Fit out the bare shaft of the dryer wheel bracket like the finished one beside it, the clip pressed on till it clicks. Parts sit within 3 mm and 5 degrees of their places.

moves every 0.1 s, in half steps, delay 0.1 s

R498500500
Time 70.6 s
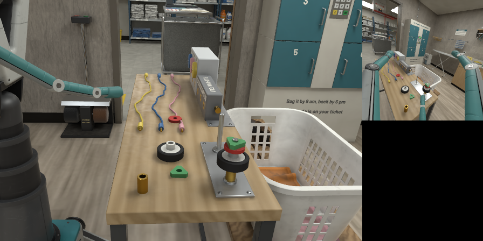C524 R479508349561507579574531440175t500404700i583548700m417548700e385573322

R498504502498500502500t500506500i495497500m505497500
R499512506493500505500t500512500i490494500m510494500
R501524512485500510500t500512500i490494500m510494500
R504534520480500515500t500511500i491495500m509495500
R507544525474500519500t500511500i490495500m510495500
R508550529471500524500t500511500i491495500m509495500
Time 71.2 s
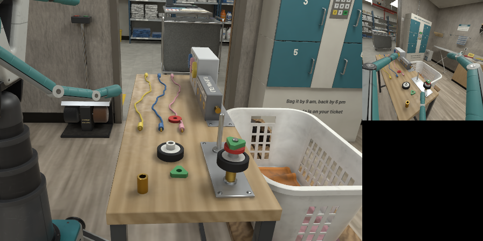C524 R480513352560518578572530438147t500421700i570540700m430540700e384569318

R508554531469500524500t500511500i491495500m509495500
R508554533467500526500t500511500i491494500m509494500
R510554533467500524500t500511500i491494500m509494500
R510554533467500526500t500511500i490494500m510494500
R512556533469500524500t500511500i490495500m510495500
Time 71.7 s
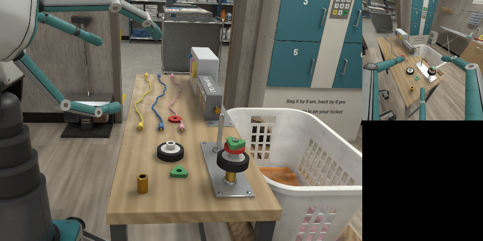C524 R482526358554546570567527431111t500439700i554531700m446531700e383560309

R510556535469500524500t500511500i490495500m510495500
R510556535469500524500t500512500i490494500m510494500
R510556535467500524500t500512500i490494500m510494500
R512556535467500526500t500512500i490494500m510494500e545398434
R512556535467500524500t500512500i489494500m511494500
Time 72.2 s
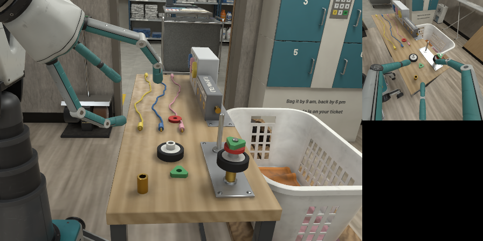C524 R484539364545568558563523425077t500457700i540523700m460523700e386549300

R510556535469500524500t500505500i490494500m510494500
R510558533469500524500t500505500i495497500m505497500
R509560529469500524500t500503499i498499499m502499499
R509562527469500524500t500510498i491495498m509495498
R507562523469502524500t500501500i499499500m501499500
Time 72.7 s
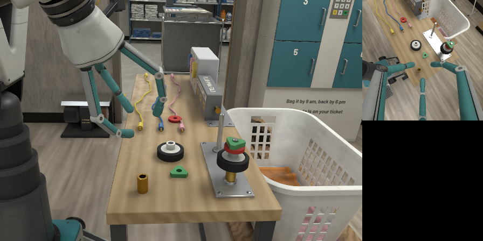C524 R486552370530587539559516421051t500469700i528516700m472516700e399523288

R507564521469502524500t500498501e622252514
R506566517467500524500e640264544
R506568517469500524500i501501500m499501500
R504564518471498524500
R504560516472500521500
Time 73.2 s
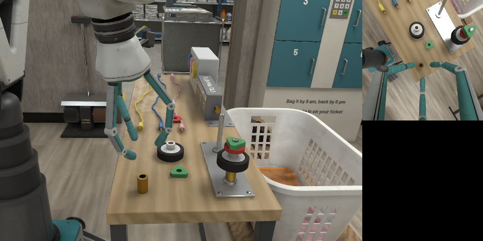C524 R487569373511598514556506417048t500470700i526515699m474515699e430471294

R501548510478498517500
R501536506483500512500
R498522502491500507500
hold
hold
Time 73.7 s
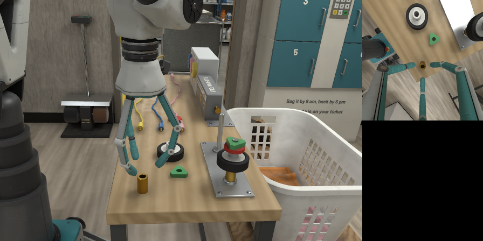C524 R487577374500600500556500417048t500470700i526515699m474515699e446462305

hold
hold
hold
hold
R497500494
hold
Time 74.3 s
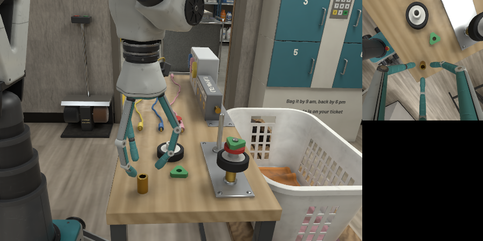C524 R487578374500600500556500417048t500470700i526515699m474515699e446462306

hold
hold
hold
R498520498t500504500i497498500m503498500
R498538500t500506500i496498500m504498500
R498554500t500506500i496498500m504498500
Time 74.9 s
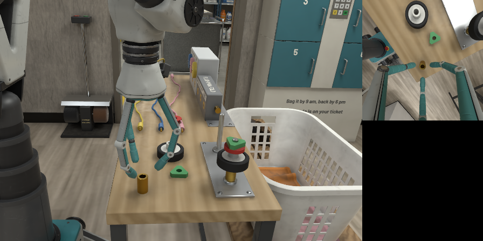C524 R487579374500600500556500417044t500472700i525514699m475514699e446462306

R498554500t500506500i496498500m504498500
R498542498t500506500i496498500m504498500
R496528498t500506500i496497500m504497500
R498514498t500506500i496497500m504497500
Rt500506500i496498500m504498500
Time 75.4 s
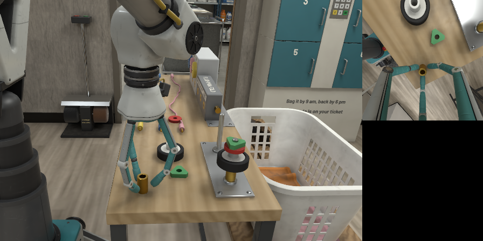C524 R487588374500600500556500417026t500483700i518510699m482510699e452465308

Rt500506500i496498500m504498500
Rt500506500i496498500m504498500
Rt500501500i500499500m504498500
Rt500506497i493496497m507496497
Rt500512495i485491494m515491494
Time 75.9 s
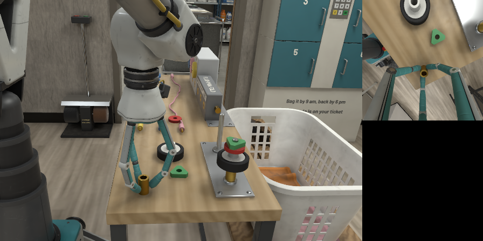C524 R487589374500600500556500417019t500488700i516509700m485509700e452465308

Ri484492494
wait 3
Rm515491494
hold
R498500500
hold
hold
